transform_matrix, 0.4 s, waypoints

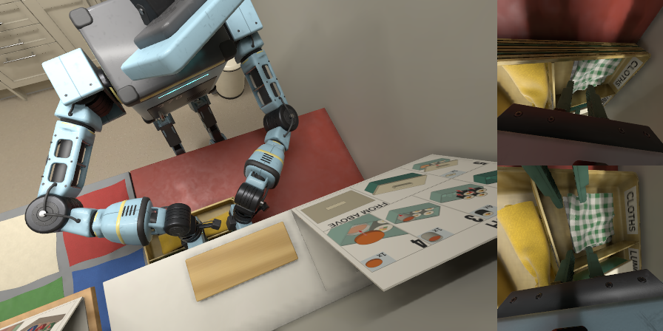R 592 -192 85, 48 8 -87, 87 -18 46, 23. L 615 -100 88, 35 -45 -82, 86 -19 47, 25. Base. Camera 650 -111 964, -26 21 -94, 54 84 4
right matrix: 0.116 0.869 0.481 0.592 0.981 -0.177 0.084 -0.192 0.158 0.462 -0.872 0.085; gripper: 0.023
left matrix: 0.365 0.864 0.346 0.615 0.871 -0.186 -0.454 -0.100 -0.328 0.467 -0.821 0.088; gripper: 0.025
base: 0.000 0.000 0.000

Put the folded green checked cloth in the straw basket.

right matrix: 0.102 0.823 0.558 0.559 0.983 -0.169 0.069 -0.186 0.151 0.542 -0.827 0.123
left matrix: 0.395 0.815 0.424 0.581 0.865 -0.174 -0.470 -0.093 -0.310 0.552 -0.774 0.125
